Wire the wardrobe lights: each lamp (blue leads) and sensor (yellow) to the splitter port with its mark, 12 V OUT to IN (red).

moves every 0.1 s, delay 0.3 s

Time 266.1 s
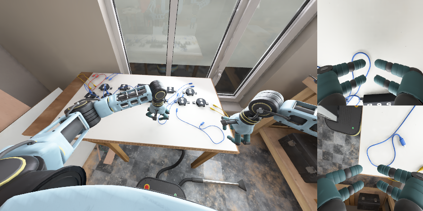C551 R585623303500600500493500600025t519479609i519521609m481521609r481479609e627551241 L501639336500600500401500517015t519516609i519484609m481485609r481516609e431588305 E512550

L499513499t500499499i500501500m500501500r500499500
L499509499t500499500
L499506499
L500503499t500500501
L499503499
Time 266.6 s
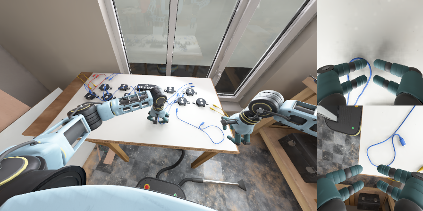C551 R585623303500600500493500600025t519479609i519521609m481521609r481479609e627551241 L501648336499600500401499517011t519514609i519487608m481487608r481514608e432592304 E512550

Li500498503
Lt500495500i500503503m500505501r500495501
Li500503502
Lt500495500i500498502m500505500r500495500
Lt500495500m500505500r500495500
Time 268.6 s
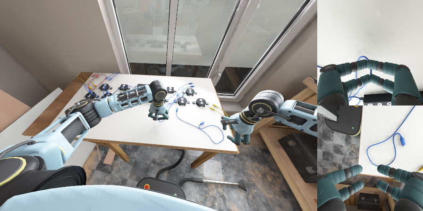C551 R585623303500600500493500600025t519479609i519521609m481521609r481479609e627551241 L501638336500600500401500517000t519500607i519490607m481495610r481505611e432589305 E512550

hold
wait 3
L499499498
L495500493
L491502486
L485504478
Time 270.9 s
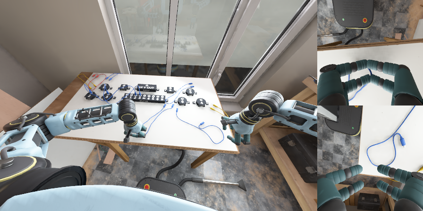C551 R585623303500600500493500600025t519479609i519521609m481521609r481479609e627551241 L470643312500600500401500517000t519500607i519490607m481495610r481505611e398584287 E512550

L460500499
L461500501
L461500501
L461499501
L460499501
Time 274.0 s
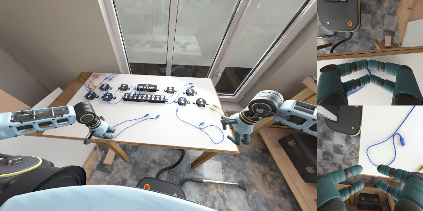C551 R586623303500600500493500600025t519479609i519521609m481521609r481479609e628551242 L428646311500600500401500517000t519505607i519490606m481493608r481506608e380556264 E512550

Lr500502500
L500499499t500501500i500498500m500499500r500501500
L500493499t500501500i500499500
L500484499
L500470499
L501460499
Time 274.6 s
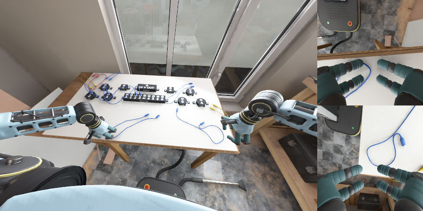C551 R586623303500600500493500600025t519479609i519521609m481521609r481479609e628551242 L428646311500600500401500517025t519520609i519479609m481479609r481521609e380556264 E512550

L500453499
L500454499
L500468499
hold
L500496499
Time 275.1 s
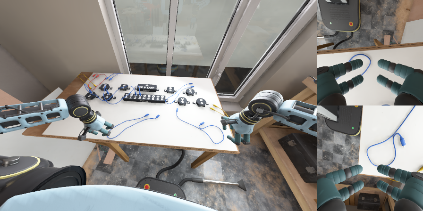C551 R585623303500600500493500600025t519479609i519521609m481521609r481479609e628551242 L428631311500600501401500517026t519521609i519479609m481479609r481521609e379548258 E512550

hold
hold
hold
hold
hold
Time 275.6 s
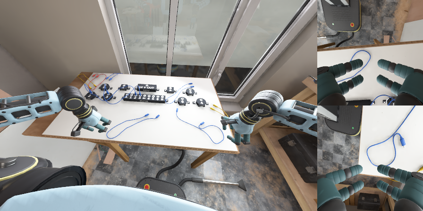C551 R586623304500600500493500600025t519479609i519521609m481521609r481479609e628551242 L428625311500600500401500517026t519521609i519479609m481479609r481521609e379547257 E512550

L501500499
hold
hold
L500499499
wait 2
R504497501504506499500
R509493504510512498500 L501498500
R516489507516520498500 L504489502
R520486509521526499500 L510480505500501500500
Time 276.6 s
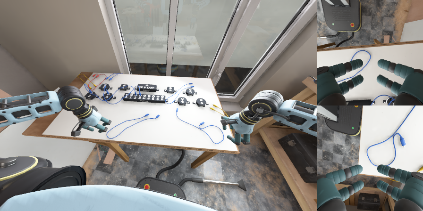C551 R586622304500600501494499600025t519479609i519521609m481521609r481479609e628551241 L429625311500600500401500517026t519521609i519479609m481479609r481521609e379547257 E512550

R523483510524529502500 L528480510
R524482511526530504500 L547487514500502500500
R524481512526529506500 L562494516500502500500e521558560
R525481512526528507500 L568498515500502500500t500495500i500505500m500505500r500495500
R526480513526527509500 L568500517500502500500
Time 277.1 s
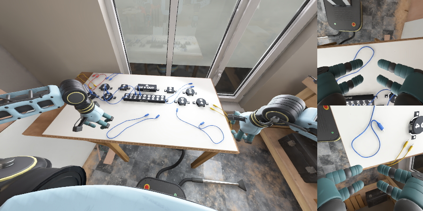C551 R595616309506595531532469590026t519479609i519521609m481521609r481479609e630554227 L437619315500600500402500518026t519521609i519479609m481479609r481521609e380555265 E512550

R529480513527526511500 L567501518501502500500m500505500r500495500
R529479512528525513500 L566500521501502500500t500498499i500503499m500503499r500497499
R529479510528523515500 L566500522501502500500t500495497i500507496m500507496r500493496
R527479507529521516500e491515467 L566500523501502499500t500499500i500501500m500501500r500499500e559509542
R527479505529520518500 L565501523501502499500i500499501e559499537
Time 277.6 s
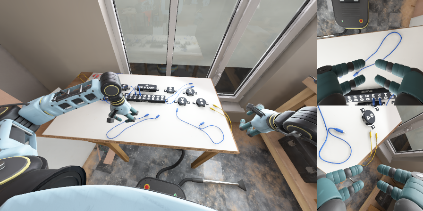C551 R607607316512577562569449550026t519479609i519521609m481521609r481479609e629558211 L467619323500600499402500521016t519516609i519484609m481484609r481516609e399577292 E512550

R525479503529518520500 L565501523501502499500
R523480501528516520500 L564501523501502499500
R517484498524512517500 L564501524502503499500
R510488496518508513500 L564501524
R503493496511504507500 L564504524502502499500
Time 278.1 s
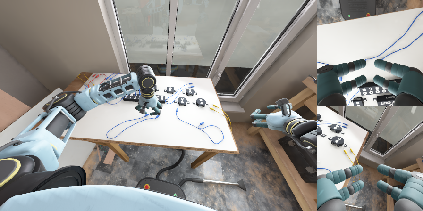C551 R619597319517549585592461504026t519479609i519521609m481521609r481479609e625565197 L496620334499600499403499524014t519515609i519485609m481485608r481515609e426579308 E512550

L560511522
L549529518501501498500
L535545513
R498499499500500500500 L520548508
L511539505
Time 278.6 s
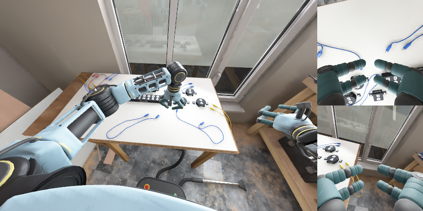C551 R621594318519536591596472492026t519479609i519521609m481521609r481479609e621569192 L522622343498600499404499527014t519515609i519485609m481485609r481515609e451577312 E512550

L504523503
hold
hold
R499499499 L498501500
hold
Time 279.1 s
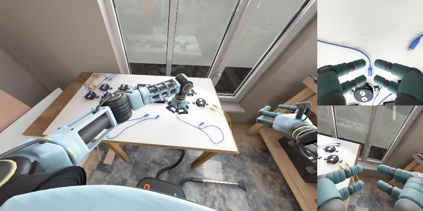C551 R621594318519536591596472491026t519479609i519521609m481521609r481479609e621570192 L530638346499600499404500527014t519515609i519485609m481485609r481515609e464580308 E512550

hold
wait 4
L498499499
hold
hold
hold
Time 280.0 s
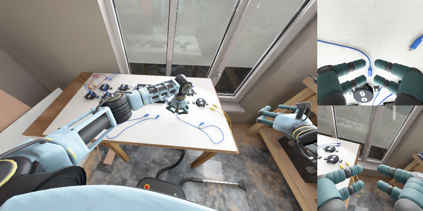C551 R621594318519537591596472492026t519479609i519521609m481521609r481479609e621570192 L530639347500600500404500527014t519515609i519485609m481485609r481515609e464581308 E512550

L500505501500501500500t500496500i500504500m500504500r500496500
L501511503t500496498i500505497m500505497r500495497
L501516502t500497500i500504500m500503500r500497500
L500517501t500496497i500506496m500506496r500494496
L499517499t500501501i500499501m500499501r500501501
L499515499t500501501i500499502m500499502r500501502
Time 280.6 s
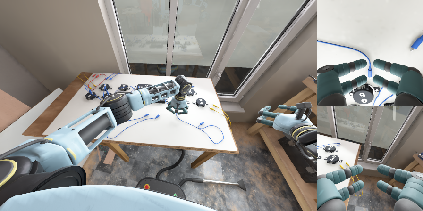C551 R621594318519537591596472492026t519479609i519521609m481521609r481479609e621570192 L530641348500600499404500528008t519512608i519488608m481488608r481512608e465581307 E512550

L499512499t500501502
L499510499r500501501
L499509499
L499508499
hold
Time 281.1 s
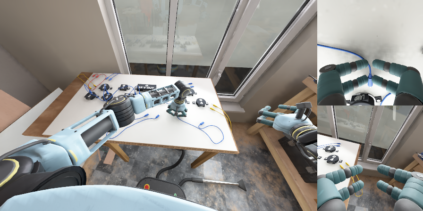C551 R621594318519537591596472492026t519479609i519521609m481521609r481479609e621570192 L530648348500600499404500528007t519512609i519489609m481489609r481511609e467583306 E512550

Lt500495500i500498502m500505500
hold
L497505500t500495500m500499500
Lt500495501
Lt500496501r500501501
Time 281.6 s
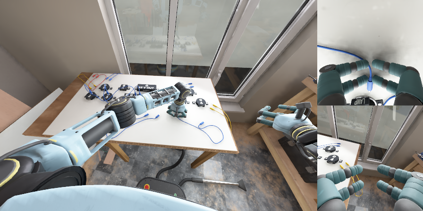C551 R621594319519536591596472492026t519479609i519521609m481521609r481479609e621570193 L531650348500600500404500528004t519510609i519490607m481489609r481512608e468584306 E512550

Lt500496501i500498503m500499501r500501501
Lt500499498i500503500m500504498r500496498
Lt500494494i500511494m500513492r500488492
Lt500490490i500517488m500518485r500482485
Lt500490490i500517488m500518485r500483485
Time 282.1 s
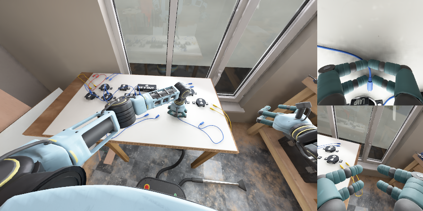C551 R621594319519536591596472492026t519479609i519521609m481521609r481479609e621570193 L531650348500600499404500528000t519502609i519489607m481489608r481511608e468584306 E512550

Lt500490491
L497501500t500491492i500514491m500513490r500487491
L498499500
L498498500i500514490r500487490
L498497500500500500500t500490491i500515489m500514488r500486489
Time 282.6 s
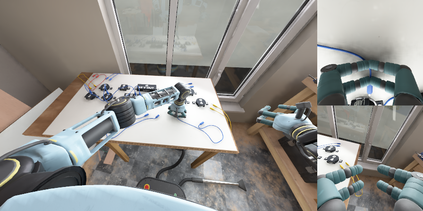C551 R621594319519536591596472492026t519479609i519521609m481521609r481479609e621570193 L531650348500600500404500528000t519501607i519492605m481494605r481507605e467584306 E512550

L498494500t500489490i500515488m500515487r500485487
L498490500i500516488m500516486
L499485499
L499480499m500516485r500484486
L499477499t500488489i500516487r500484485e497489506
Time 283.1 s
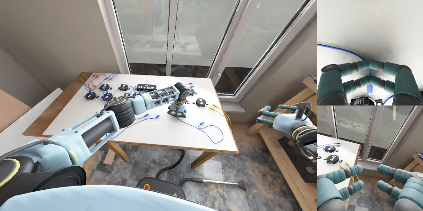C551 R621594318519537591596472492026t519479609i519521609m481521609r481479609e621570192 L530649348500600500404500528000t519502608i519492605m481494607r481506606e467584306 E512550

L498477499
L498484499
L499492499
L499497499
hold
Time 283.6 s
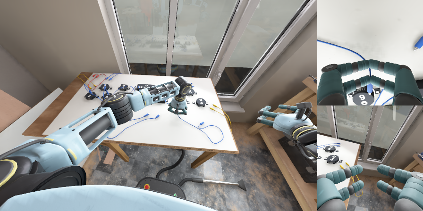C551 R621594318519536591596472492026t519479609i519521609m481521609r481479609e621570192 L530640348500600500404500528000t519502608i519493606m481494607r481506607e464580308 E512550

hold
hold
L497494501504507499500
L494489502508515499500
L490482504513526499500
L488477506516532500500
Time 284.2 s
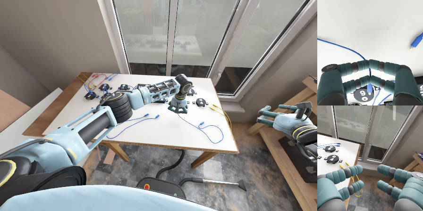C551 R621594318519537591596472492026t519479609i519521609m481521609r481479609e621570192 L530639348500600500404500528000t519502608i519493606m481494607r481506607e464580308 E512550

L488474508518536502500
L488472509519537504500
L488473509520537506500
L487474510520536508500
L483480513521535510500
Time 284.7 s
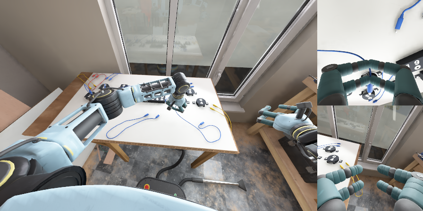C551 R621594318519536591596472492026t519479609i519521609m481521609r481479609e621570192 L527629351505598522425489565000t519502608i519493606m481494607r481506607e451577312 E512550

L478486517521534512500
L474492519522533514500e467486500
L472494519522532516500
L472494519523531517500
L473493519523530519500
